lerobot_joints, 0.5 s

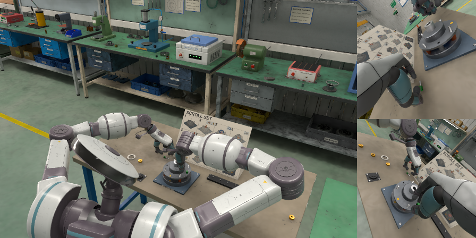R joints -22 125 69 132 75 -63 64, 625 -123 140, 0 0 -100, 95 31 0, 17, tips 22 39 153, 33 76 155, 9 77 155. L joints 128 36 -96 83 120 -52 -54, 838 34 34, 14 -7 -99, -2 100 -7, 15, tips 24 -32 133, 26 -81 135, 9 -54 93. Torso joints 308. Base. Camera -525 -457 1104, 83 25 -50, 29 -96 0
{"right_j1.pos": -22.3, "right_j2.pos": 124.6, "right_j3.pos": 68.8, "right_j4.pos": 131.7, "right_j5.pos": 75.3, "right_j6.pos": -63.1, "right_j7.pos": 63.5, "right_grip.pos": 14, "right_thumb_x.pos": 21.6, "right_thumb_y.pos": 39.2, "right_thumb_z.pos": 153.0, "right_index_x.pos": 33.5, "right_index_y.pos": 76.3, "right_index_z.pos": 155.1, "right_middle_x.pos": 9.1, "right_middle_y.pos": 76.7, "right_middle_z.pos": 154.6, "left_j1.pos": 128.3, "left_j2.pos": 36.0, "left_j3.pos": -96.2, "left_j4.pos": 83.4, "left_j5.pos": 120.2, "left_j6.pos": -52.5, "left_j7.pos": -54.3, "left_grip.pos": 13, "left_thumb_x.pos": 24.3, "left_thumb_y.pos": -32.2, "left_thumb_z.pos": 133.4, "left_index_x.pos": 26.4, "left_index_y.pos": -81.2, "left_index_z.pos": 135.3, "left_middle_x.pos": 8.8, "left_middle_y.pos": -54.2, "left_middle_z.pos": 92.6, "t1.pos": 307.9, "forward.pos": 0.0, "left.pos": 0.0, "turn_left.pos": 0.0}

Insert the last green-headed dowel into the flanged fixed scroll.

{"right_j1.pos": -22.4, "right_j2.pos": 124.7, "right_j3.pos": 68.7, "right_j4.pos": 131.6, "right_j5.pos": 75.2, "right_j6.pos": -63.1, "right_j7.pos": 63.6, "right_grip.pos": 14, "right_thumb_x.pos": 21.4, "right_thumb_y.pos": 38.5, "right_thumb_z.pos": 153.7, "right_index_x.pos": 33.4, "right_index_y.pos": 76.3, "right_index_z.pos": 155.1, "right_middle_x.pos": 9.1, "right_middle_y.pos": 76.8, "right_middle_z.pos": 154.6, "left_j1.pos": 131.9, "left_j2.pos": 39.8, "left_j3.pos": -102.2, "left_j4.pos": 90.1, "left_j5.pos": 113.8, "left_j6.pos": -38.8, "left_j7.pos": -28.9, "left_grip.pos": 10, "left_thumb_x.pos": 24.3, "left_thumb_y.pos": -35.3, "left_thumb_z.pos": 132.9, "left_index_x.pos": 25.7, "left_index_y.pos": -79.2, "left_index_z.pos": 135.2, "left_middle_x.pos": 8.8, "left_middle_y.pos": -54.2, "left_middle_z.pos": 93.5, "t1.pos": 308.2, "forward.pos": 0.0, "left.pos": -0.2, "turn_left.pos": 0.0}
